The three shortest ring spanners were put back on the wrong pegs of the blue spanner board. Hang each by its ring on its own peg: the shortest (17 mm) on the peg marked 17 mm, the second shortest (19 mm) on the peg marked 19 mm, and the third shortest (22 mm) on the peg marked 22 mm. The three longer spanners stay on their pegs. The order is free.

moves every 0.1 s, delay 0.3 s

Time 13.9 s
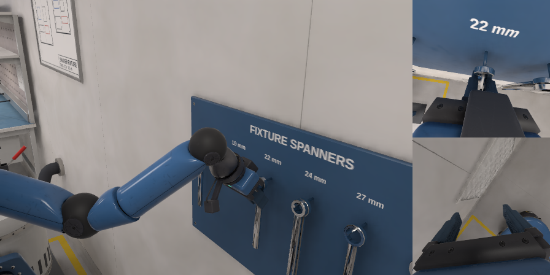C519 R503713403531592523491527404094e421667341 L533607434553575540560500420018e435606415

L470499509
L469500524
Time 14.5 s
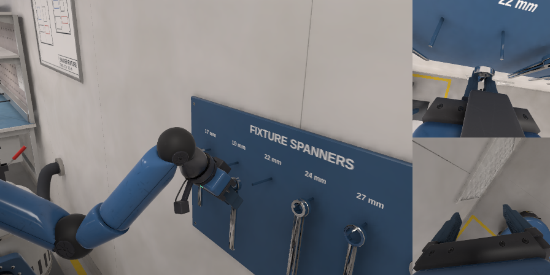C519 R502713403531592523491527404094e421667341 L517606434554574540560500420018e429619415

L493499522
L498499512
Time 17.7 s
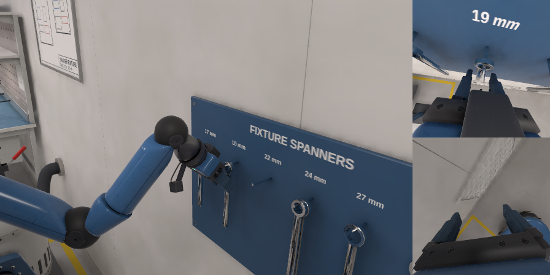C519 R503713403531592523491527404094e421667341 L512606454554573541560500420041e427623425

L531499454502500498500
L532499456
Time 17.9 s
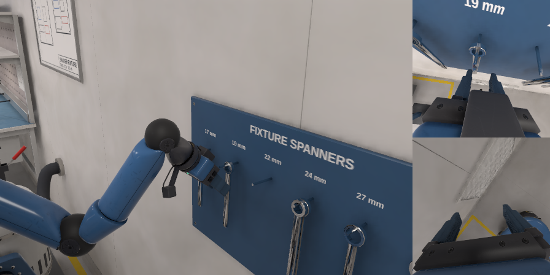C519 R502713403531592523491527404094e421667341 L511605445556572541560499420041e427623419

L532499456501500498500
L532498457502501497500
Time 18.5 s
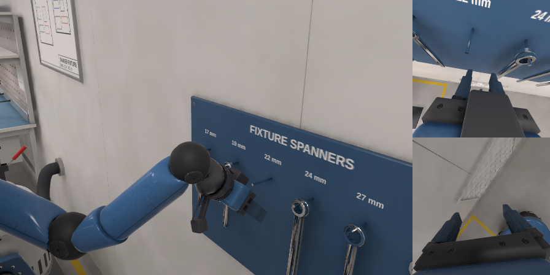C519 R502713403531592523491527404094e421667341 L532605415558568545560501420041e432606402

L511499487
hold
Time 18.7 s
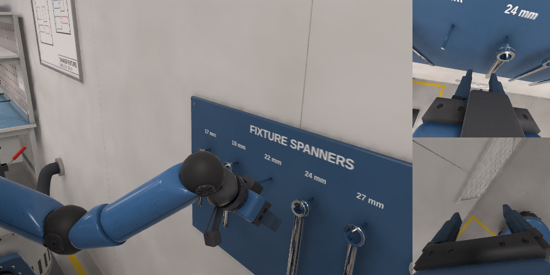C519 R502713403531592523491527404094e421667341 L536605409559567545561500421041e433603400

hold
L499499501500500500500
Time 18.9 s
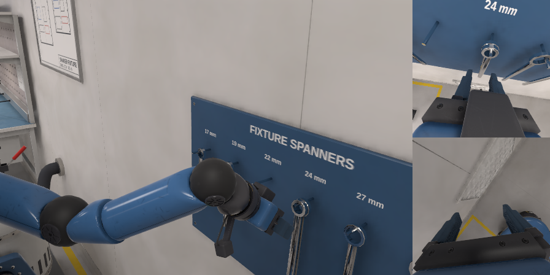C519 R502713403531592523491527404094e421667341 L541605403560566545560500420041e434596397

hold
L502501501
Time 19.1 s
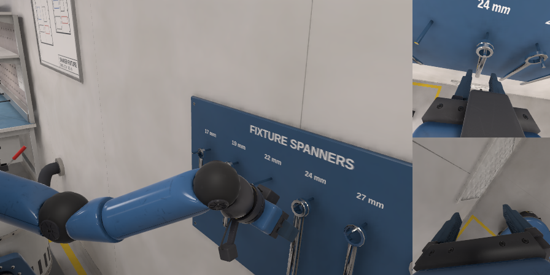C519 R503713403531592523491527404094e421667341 L541605402560566545560500420041e434594397

L509506506
L516510512
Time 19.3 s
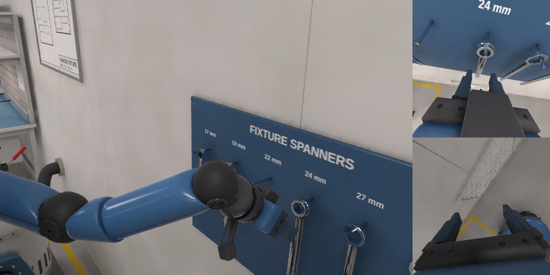C519 R502713403531592523491527404094e421667341 L541604403560566545560500420041e434594397

L517510514
L513508511
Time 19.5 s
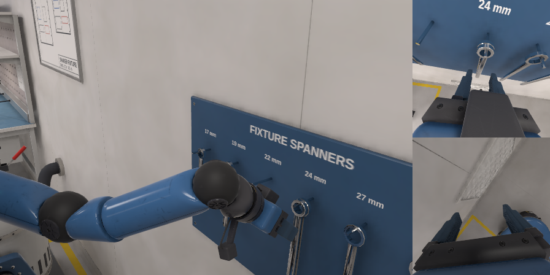C519 R502713403531592523491527404094e421667341 L542605403560566545560500420041e434594397

L507504505
hold
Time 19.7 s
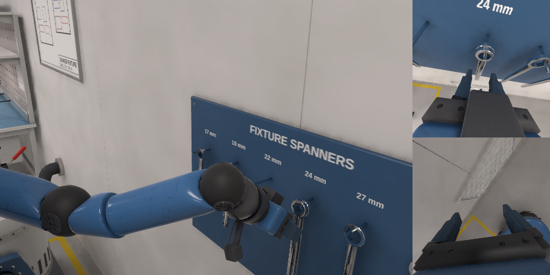C519 R502713403531592523491527404094e421667341 L546608406560566546560500420041e436587399

hold
hold
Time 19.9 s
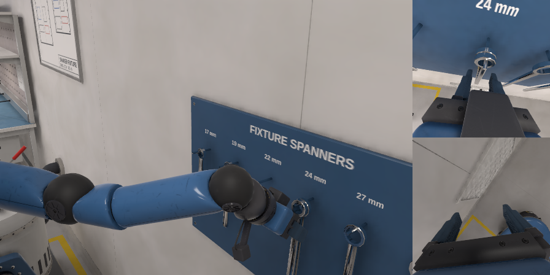C519 R503713403531592523491527404094e421667341 L548609408560566546560500420041e437585400

hold
L500500501
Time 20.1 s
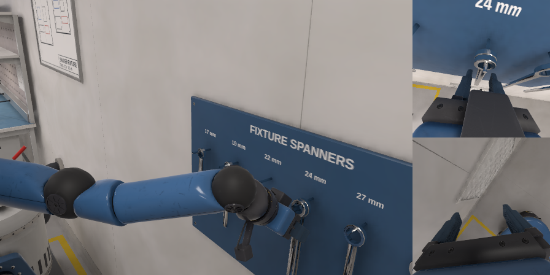C519 R503713403531592523491527404094e421667341 L549609408560566545560500420041e437583400

L500500501500500500460
hold
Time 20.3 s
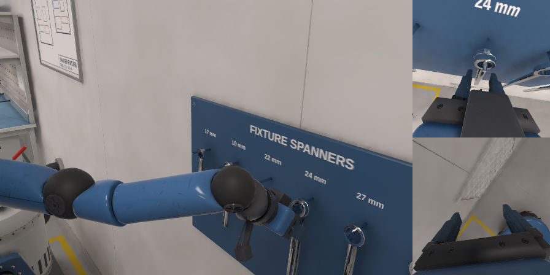C519 R502713403531592523491527404094e421667341 L549609408560566545560500420041e437583400

hold
hold
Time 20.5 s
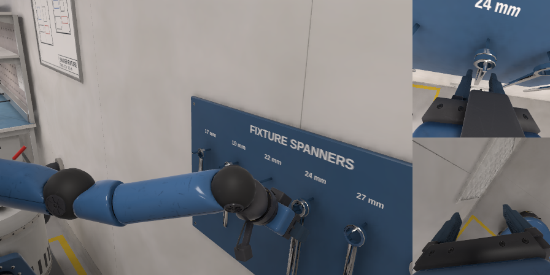C519 R502713403531592523491527404094e421667341 L549609408560566545560500420041e437584400

hold
hold
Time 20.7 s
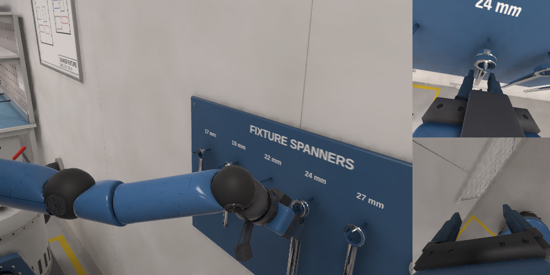C519 R502713403531592523491527404094e421667341 L549609408560566545560500420027e437584400

L498498498
L496495496
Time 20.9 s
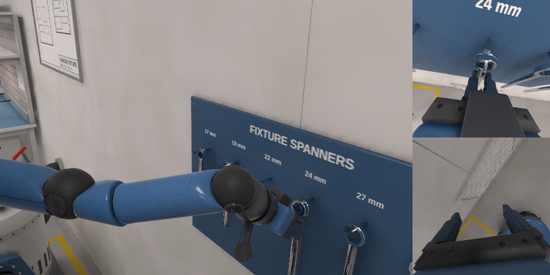C519 R502713403531592523491527404094e421667341 L549609408560566545560500420018e437584400

L492493493
L486493489
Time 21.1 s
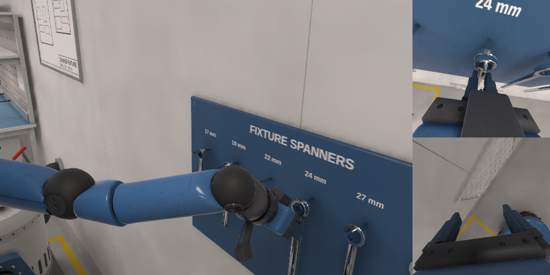C519 R502713403531592523491527404094e421667341 L548609408560566545560500420018e437584400

L479495492
L473497502
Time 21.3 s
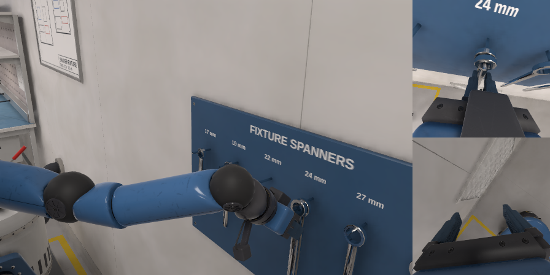C519 R503713403531592523491527404094e421667341 L547608406560566545560500420018e436587399

L469499516
L469500530
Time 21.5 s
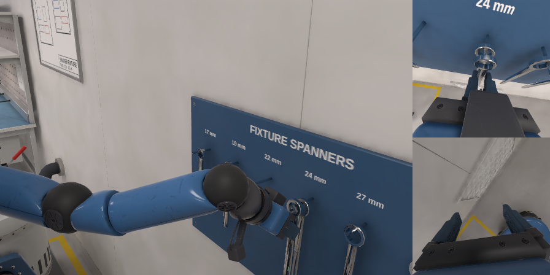C519 R503713403531592523491527404094e421667341 L544607404560566545560500420018e436590399

L471500537
L475500536
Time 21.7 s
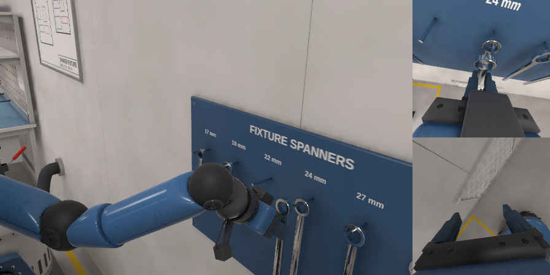C519 R502713403531592523491527404094e421667341 L538607405560566545560500420018e433600398

L481500532
L489499527
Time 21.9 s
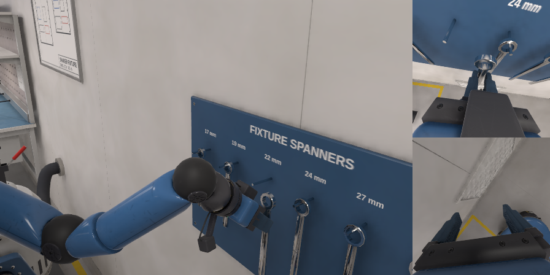C519 R502713403531592523491527404094e421667341 L531607412561566545560499420018e431610401

L496499519
L499499509
